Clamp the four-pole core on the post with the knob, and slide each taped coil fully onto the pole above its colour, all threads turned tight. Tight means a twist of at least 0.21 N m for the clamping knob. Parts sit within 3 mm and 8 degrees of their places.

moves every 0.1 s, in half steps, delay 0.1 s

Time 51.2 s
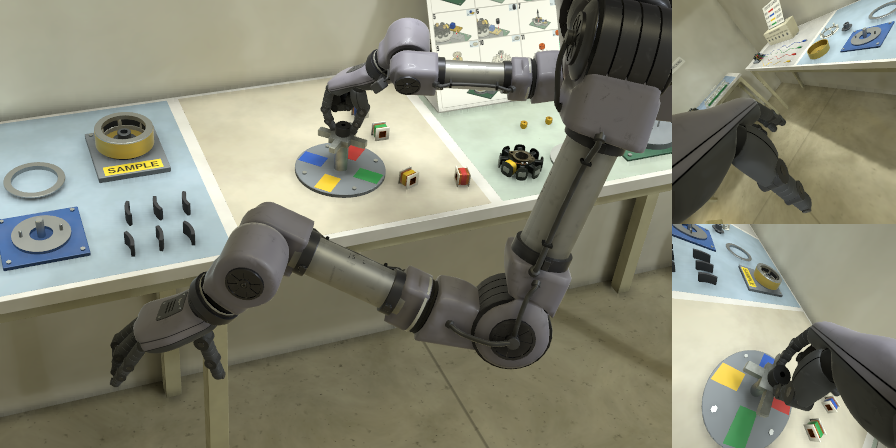C538 R517759648500600499415500553011t512529624i522565624m505545563r488543555l472540551e619707620 L461737470500600500599500487096t515512623i526395624m505394625r484394622l460398603e563709467

R499498502501558498500
R499498502501558498500
R499498502502558501500
R499498502502556501500
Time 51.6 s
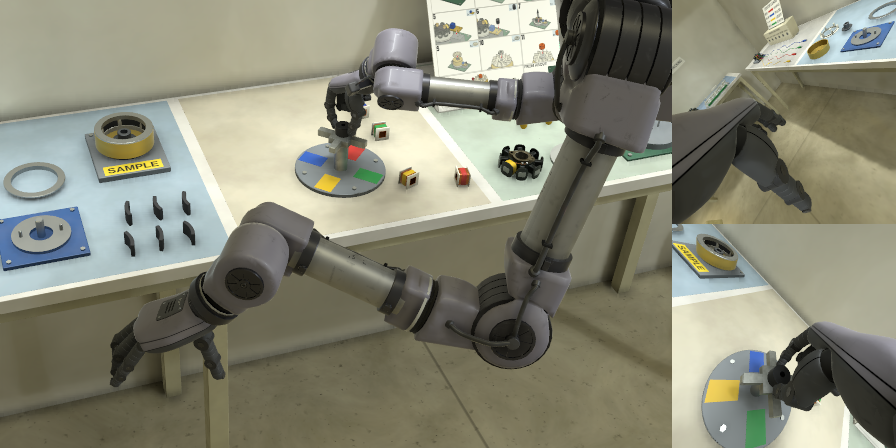C538 R517759648500600500444500583011t512529623i522566625m505545563r488543555l472540551e612711608 L461737470500600500599500487096t515512623i526395624m505394625r484394622l460398603e563709467

R499498502501558498500
R499498502501558498500
R499498502501558498500
R501498503501556498500t512537482i497466482
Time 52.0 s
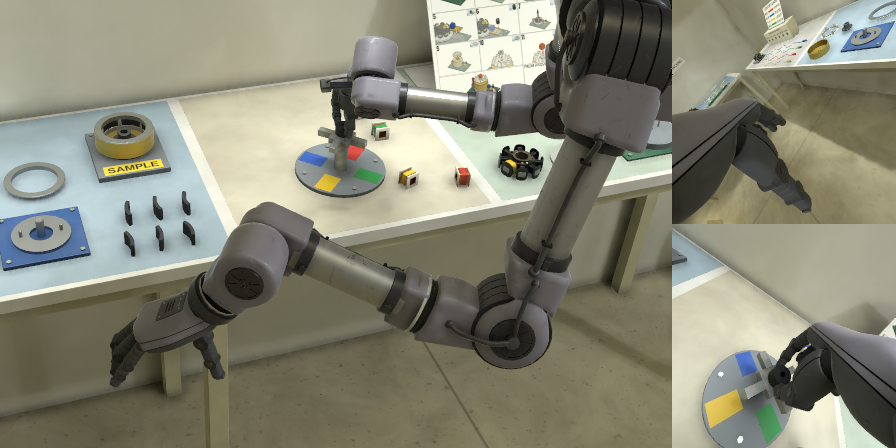C538 R517759648499600500483500599011t511530623i522566625m505545563r488543555l472540551e602713601 L461737470500600500599500487096t515512623i526395624m505394625r484394622l460398603e563709467

R501498503501556498500
R501498503500558500500
R501498503498558499500
R501498503498552499500
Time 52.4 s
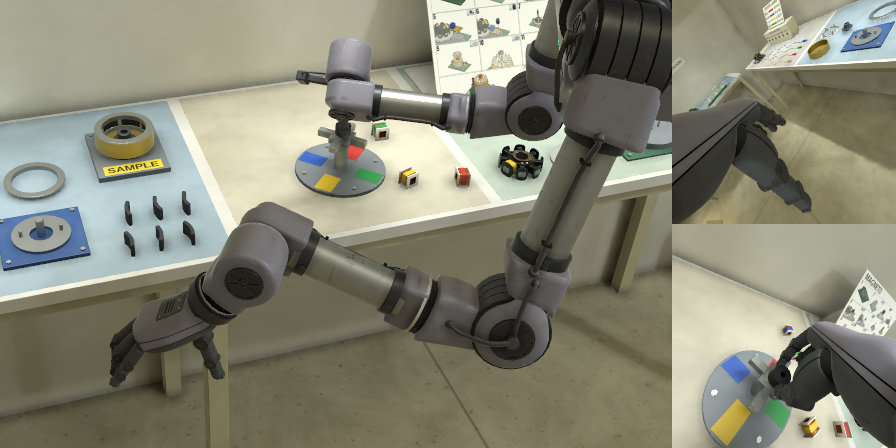C538 R517759647499600500524500597011t510530623i522565625m505545563r488543555l472540551e592713599 L461737470500600500599500487096t515512623i526395624m505394625r484394622l460398603e563709467

R501498503501536498500t514537482
R501498503501526498500
R501498503501520498500
R501498503500520500500
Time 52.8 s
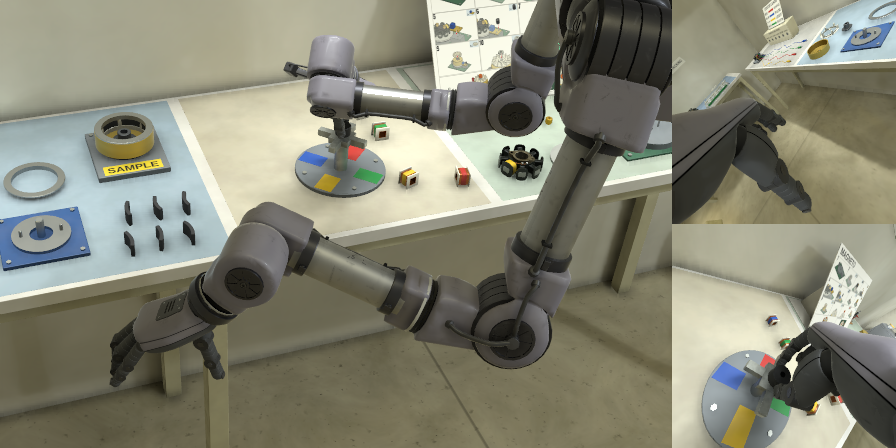C538 R517759647500600500547500588011t511529623i522565624m505545563r488543555l472540551e584712600 L461737470500600500599500487096t515512623i526395624m505394625r484394622l460398603e563709467

R501498503498520499500
R501498503498516499500
Rt514538482
hold
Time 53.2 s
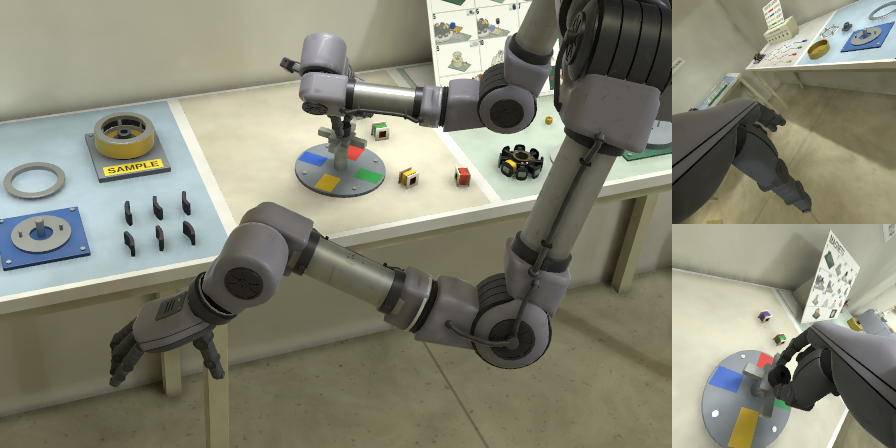C538 R517759647500600500557500582011t511529623i522565624m505545563r488543555l472540551e580711601 L461737470500600500599500487096t515512623i526395624m505394625r484394622l460398603e563709467

R501498503500502500500
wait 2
Rt509522492i498480492
Rt501502500i500498500
Rt500499500i500501500
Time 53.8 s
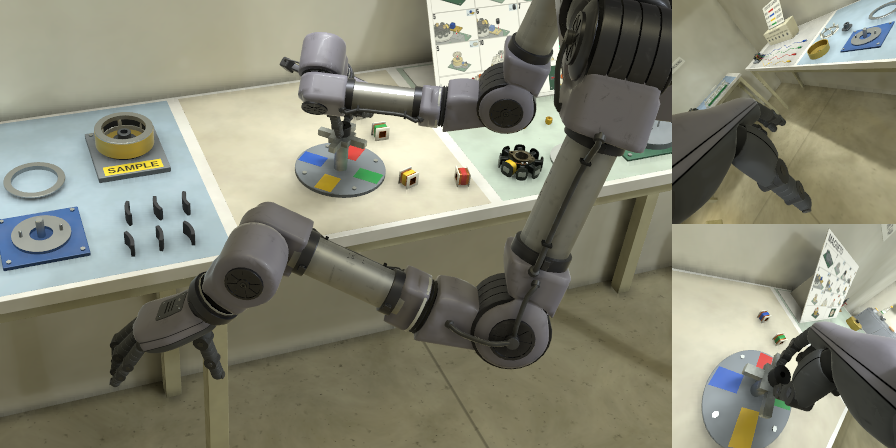C538 R517759647500600500558500582012t511528624i522566625m505545563r488543555l472540551e580711601 L461737470500600500599500487096t515512623i526395624m505394625r484394622l460398603e563709467

hold
Rt501501500i500501500
Rt501501500i500501500
Rt501497499i500504500
R500500500t503492499i501507500m500499505r500498504l500498504
Rt504492500m500499506r500499505l500499504
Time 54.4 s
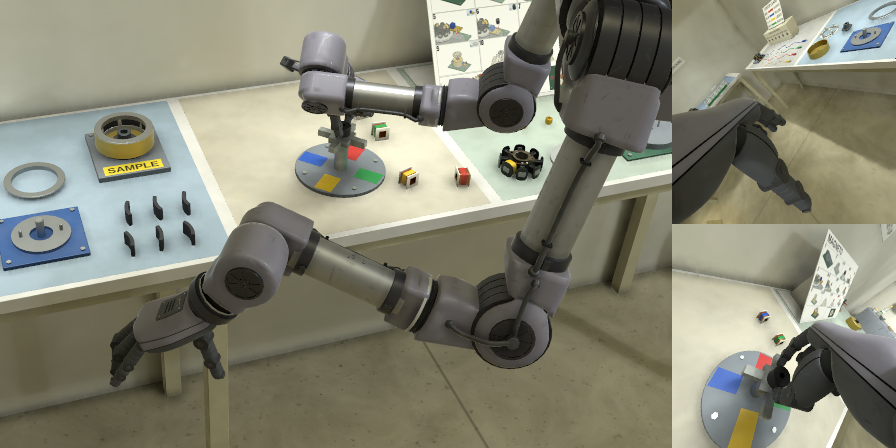C538 R517758648500600500558500582017t511525624i522569625m505545563r488543555l472540551e580711601 L461737471500600500599500487096t515512623i526395624m505394625r484394622l460398603e563709467

Rt503496501i500503501m500500506r500500506l500499504
Rt501500501m500500506r500499506l500499505
Ri500499500m500500505
Rr500499503l500499503
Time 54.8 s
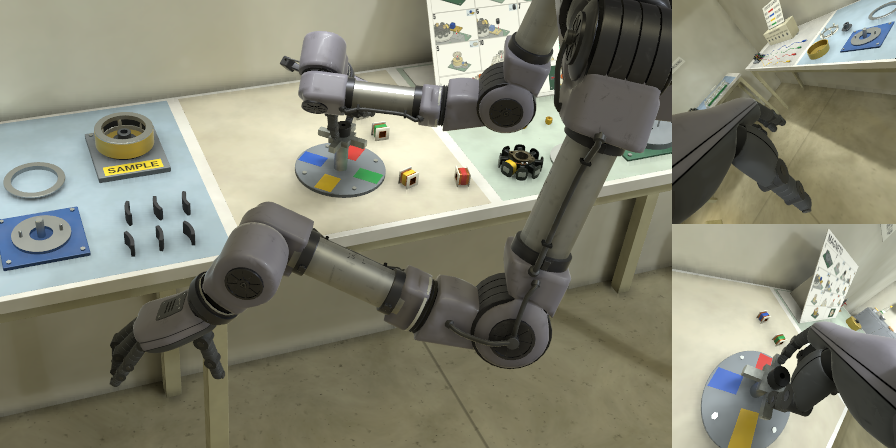C538 R517758648500600500558500582026t514518624i523574626m505544570r488541562l473538556e580711601 L461737471500600500599500487096t515512623i526395624m505394625r484394622l460398603e563709467

Ri500499500m500500502
R500500500500494500500t501501500r500500501
R500500500500484500500
R500500500500468500500
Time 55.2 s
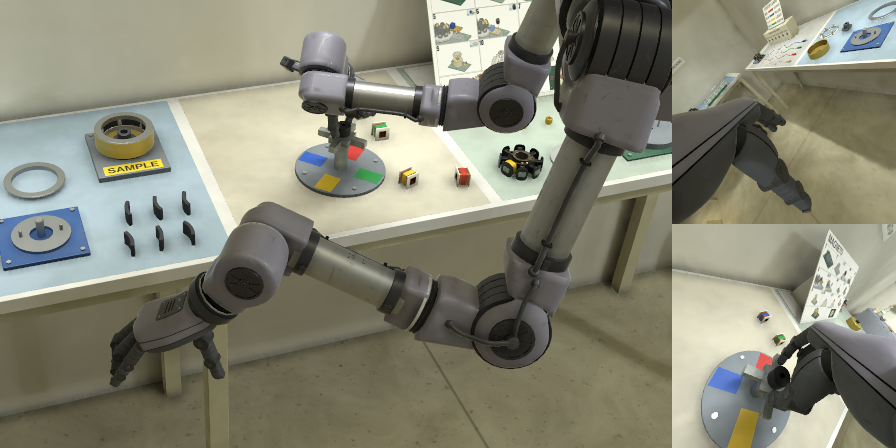C538 R517758648500600500557500582025t515519624i523573626m505544574r489540565l473538559e581711601 L461737471500600500599500487096t515512623i526395624m505394625r484394622l460398603e563709467

R502500501500446500500
R502500501500424500500
R502500501500406500500
R501500503500396500500
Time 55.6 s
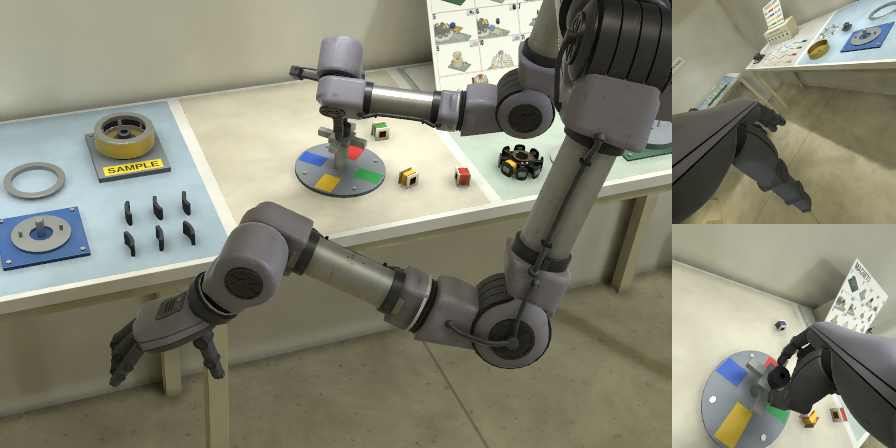C538 R517758648500600500523500597024t515520624i523573626m505544574r489540566l473537559e590713599 L461737471500600500599500487096t515512623i526395624m505394625r484394622l460398603e563709467

R500500504499394502500
R500500504501394503500
R499498502501396503500
R500498500499402502500
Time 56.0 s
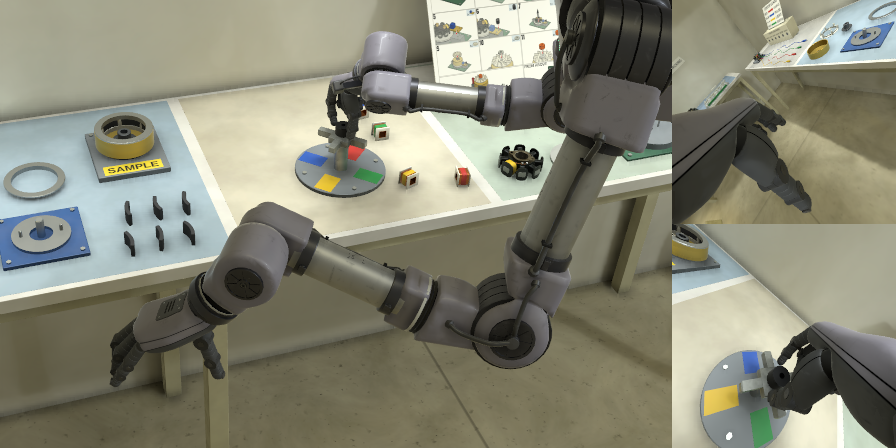C538 R517759648501600500449500586024t515520624i523573626m505544574r489540566l473537559e609712606 L461737471500600500599500487096t515512623i526395624m505394625r484394622l460398603e563709467

R499498502499414502500
R499498502499438502500
R498498499497468501500
R498500499
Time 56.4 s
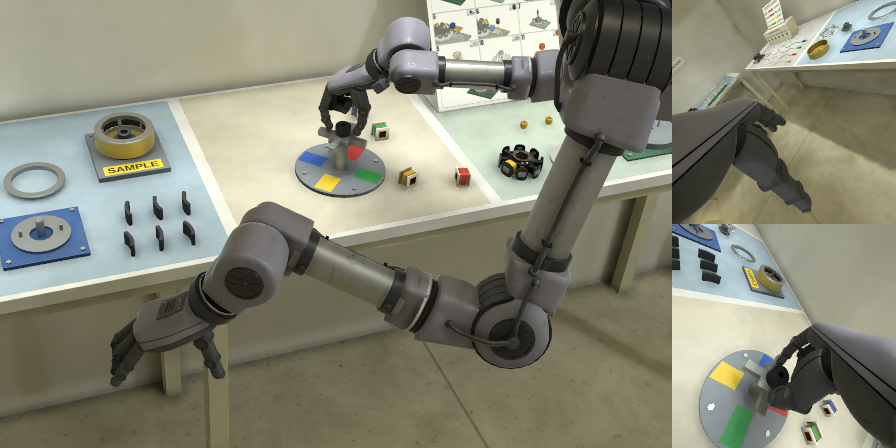C538 R517758649500600501409500541024t515520624i523573626m505544574r489540566l473537559e619706622 L461737471500600500599500487096t515512623i526395624m505394625r484394622l460398603e563709467

hold
hold
hold
Rt500503500i500497500
R501500503500502500500t500507500i500493500
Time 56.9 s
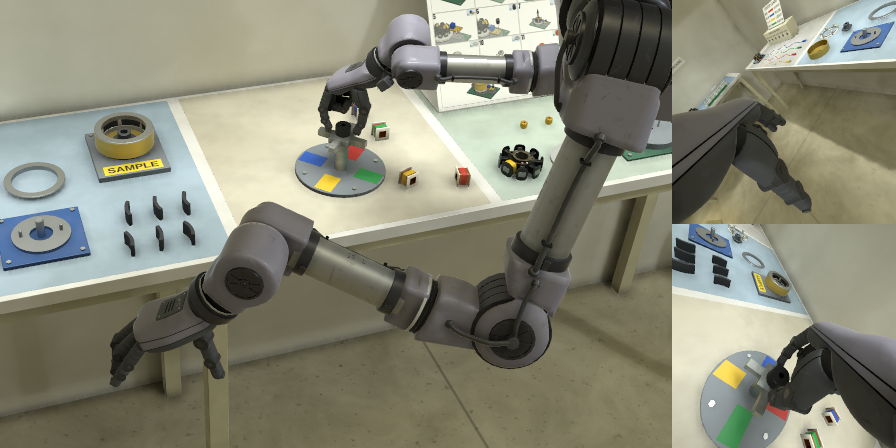C538 R517758648500600500407500538024t515520624i523573626m505544574r489540566l473537559e620706624 L461737471500600500599500487096t515512623i526395624m505394625r484394622l460398603e563709467

Rt500510500i499491500
Rt499510500i499492500
Rt500510497i499490497m500500499
Rt503525491i498476490m500500497r500500497l500500498
R500502500t505538482i497464480
